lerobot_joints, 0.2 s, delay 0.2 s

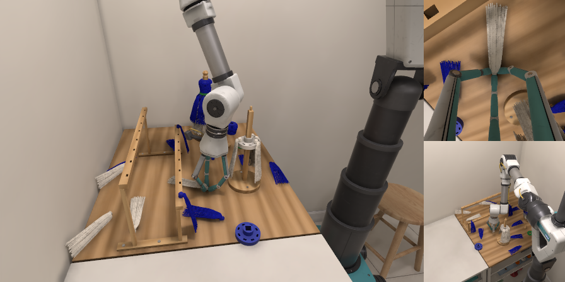R joints 41 99 -123 120 19 -32 -64, 91 -547 12, -4 -12 -99, -67 74 -6, 8, tips 0 -11 199, 9 6 199, -7 4 198. Torso joints 533. Base. Camera 683 -514 518, -87 -3 -49, -4 100 1
{"j1.pos": 40.8, "j2.pos": 99.4, "j3.pos": -122.9, "j4.pos": 120.4, "j5.pos": 18.9, "j6.pos": -32.5, "j7.pos": -64.4, "grip.pos": 4, "thumb_x.pos": 0.0, "thumb_y.pos": -11.0, "thumb_z.pos": 198.6, "index_x.pos": 9.4, "index_y.pos": 6.3, "index_z.pos": 199.0, "middle_x.pos": -7.5, "middle_y.pos": 4.2, "middle_z.pos": 198.3, "t1.pos": 533.4, "forward.pos": 0.0, "left.pos": 0.0, "turn_left.pos": 0.0}

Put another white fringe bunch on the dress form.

{"j1.pos": 40.6, "j2.pos": 103.3, "j3.pos": -120.1, "j4.pos": 125.1, "j5.pos": 22.5, "j6.pos": -34.9, "j7.pos": -69.1, "grip.pos": 0, "thumb_x.pos": 0.0, "thumb_y.pos": -4.8, "thumb_z.pos": 196.7, "index_x.pos": 1.6, "index_y.pos": 0.8, "index_z.pos": 196.3, "middle_x.pos": -0.9, "middle_y.pos": 0.9, "middle_z.pos": 195.9, "t1.pos": 534.0, "forward.pos": -0.2, "left.pos": -0.1, "turn_left.pos": 0.0}
